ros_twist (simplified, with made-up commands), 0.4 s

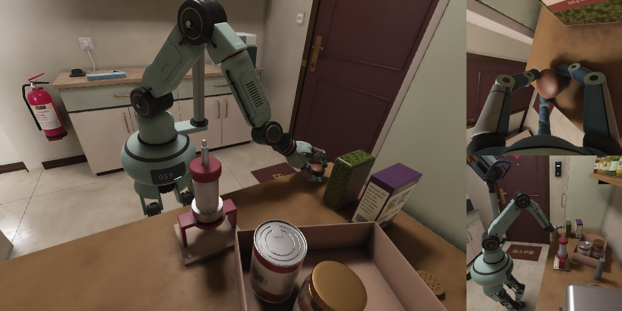R 466 435 32, 31 76 -58, -22 -53 -82, 41, tips 0 -18 147, 30 17 147, -29 17 147. Camera 842 -136 474, -72 42 -55, 49 87 3

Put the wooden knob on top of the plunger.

twist: {linear: {x: 0.000, y: 0.000, z: 0.007}, angular: {x: 0.00, y: 0.00, z: 0.00}}
gripper: {position: 0.022}
thumb: {thumb_x: 0.000, thumb_y: 0.034, thumb_z: -0.021}
index: {index_x: -0.053, index_y: -0.030, index_z: -0.022}
middle: {middle_x: 0.054, middle_y: -0.031, middle_z: -0.023}
